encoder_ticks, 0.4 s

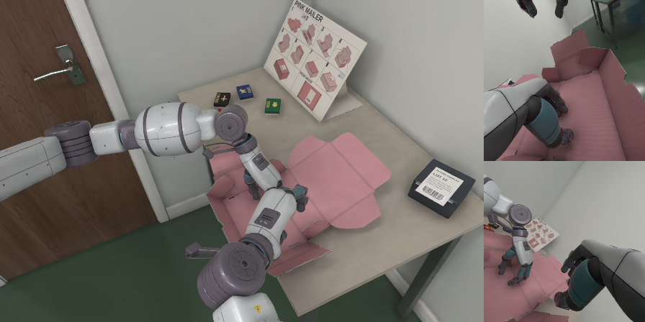R joints 89 57 -65 133 18 -62 61, 701 -111 216, 51 12 -85, 80 31 52, 48, tips 22 24 153, 30 92 155, 6 92 155. L joints 88 35 -60 84 87 -68 -43, 789 73 23, 1 0 -100, -16 99 0, 39, tips 21 -29 153, 30 -88 155, 6 -88 155. Torso joints 392. Base. Camera 390 -424 864, 39 57 -72, 78 -62 -7
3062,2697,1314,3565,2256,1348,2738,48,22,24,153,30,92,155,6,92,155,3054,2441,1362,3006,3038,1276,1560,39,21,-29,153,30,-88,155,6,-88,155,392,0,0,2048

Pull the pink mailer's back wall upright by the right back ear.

3161,2680,1252,3453,2511,1490,2493,33,22,32,153,30,84,155,6,85,155,3037,2440,1364,2996,3043,1293,1541,35,23,-32,153,30,-86,155,6,-87,155,391,0,0,2048
